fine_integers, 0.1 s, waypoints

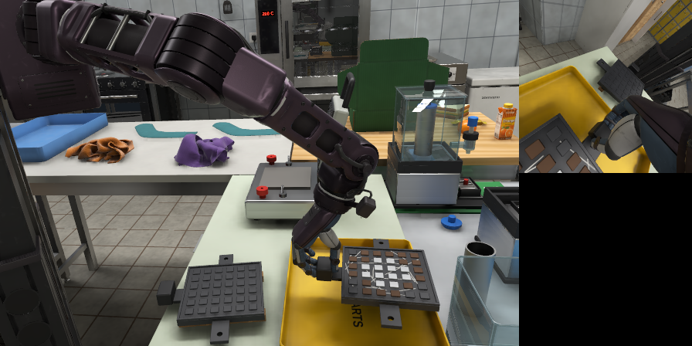R 368 -466 924, 26 -12 -96, -84 47 -28, 20, tips 16 23 104, 15 56 105, 3 55 105, -11 52 101, -24 52 92. Base. Camera 35 -906 1335, 42 82 -39, 88 -48 -7
36759,-46609,92388,-14979,25524,-3512,2022,1588,2282,10445,1451,5616,10460,320,5511,10470,-1064,5163,10137,-2350,5181,9163,0,0,0

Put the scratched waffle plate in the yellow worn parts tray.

35851,-46102,90570,-14786,25547,-3754,503,1809,6587,7842,1683,3176,9487,406,4134,9908,-1008,4992,10082,-2341,5224,9166,-4,38,-2
